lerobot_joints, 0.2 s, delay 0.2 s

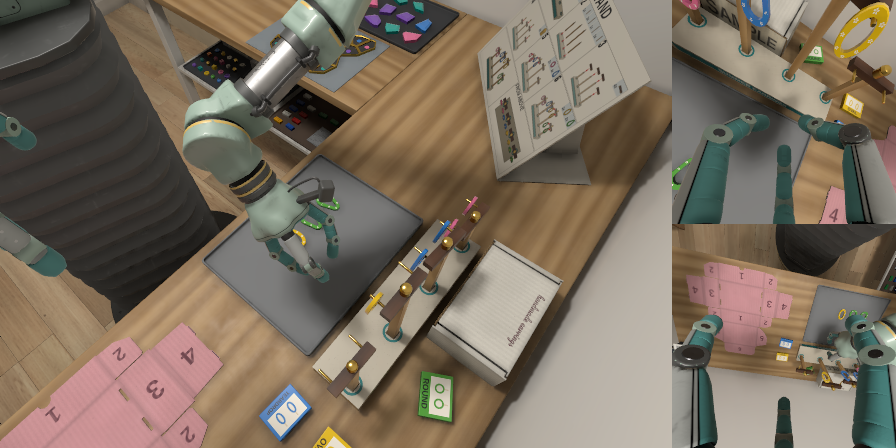R joints 106 10 -84 92 -116 122 132, 452 23 436, 0 0 -100, 0 100 0, 142, tips 0 -82 147, 71 41 147, -71 41 147. L joints 82 46 -122 123 54 -94 -65, 491 282 136, 56 24 -80, 83 -24 51, 39, tips 0 27 146, 24 -14 147, -24 -13 147. Torso joints 496. Base. Camera 742 191 690, -46 23 -86, 50 87 -3
{"right_j1.pos": 106.2, "right_j2.pos": 9.6, "right_j3.pos": -83.6, "right_j4.pos": 91.7, "right_j5.pos": -115.7, "right_j6.pos": 121.8, "right_j7.pos": 132.2, "right_grip.pos": 100, "right_thumb_x.pos": 0.0, "right_thumb_y.pos": -81.8, "right_thumb_z.pos": 146.7, "right_index_x.pos": 70.7, "right_index_y.pos": 40.8, "right_index_z.pos": 146.7, "right_middle_x.pos": -70.7, "right_middle_y.pos": 40.8, "right_middle_z.pos": 146.7, "left_j1.pos": 81.8, "left_j2.pos": 46.1, "left_j3.pos": -121.8, "left_j4.pos": 122.6, "left_j5.pos": 54.2, "left_j6.pos": -93.9, "left_j7.pos": -64.5, "left_grip.pos": 27, "left_thumb_x.pos": 0.0, "left_thumb_y.pos": 27.3, "left_thumb_z.pos": 146.4, "left_index_x.pos": 23.5, "left_index_y.pos": -14.0, "left_index_z.pos": 147.1, "left_middle_x.pos": -23.8, "left_middle_y.pos": -13.5, "left_middle_z.pos": 146.8, "t1.pos": 496.1, "forward.pos": 0.0, "left.pos": 0.0, "turn_left.pos": 0.0}

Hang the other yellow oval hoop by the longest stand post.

{"right_j1.pos": 106.2, "right_j2.pos": 9.6, "right_j3.pos": -83.6, "right_j4.pos": 91.7, "right_j5.pos": -115.7, "right_j6.pos": 121.8, "right_j7.pos": 132.2, "right_grip.pos": 100, "right_thumb_x.pos": 0.0, "right_thumb_y.pos": -81.8, "right_thumb_z.pos": 146.7, "right_index_x.pos": 70.7, "right_index_y.pos": 40.8, "right_index_z.pos": 146.8, "right_middle_x.pos": -70.7, "right_middle_y.pos": 40.8, "right_middle_z.pos": 146.8, "left_j1.pos": 82.8, "left_j2.pos": 50.2, "left_j3.pos": -122.3, "left_j4.pos": 122.2, "left_j5.pos": 67.8, "left_j6.pos": -79.9, "left_j7.pos": -78.0, "left_grip.pos": 27, "left_thumb_x.pos": 0.0, "left_thumb_y.pos": 27.3, "left_thumb_z.pos": 146.4, "left_index_x.pos": 23.6, "left_index_y.pos": -14.1, "left_index_z.pos": 147.0, "left_middle_x.pos": -24.0, "left_middle_y.pos": -13.5, "left_middle_z.pos": 146.7, "t1.pos": 496.1, "forward.pos": 0.1, "left.pos": -0.1, "turn_left.pos": 0.0}
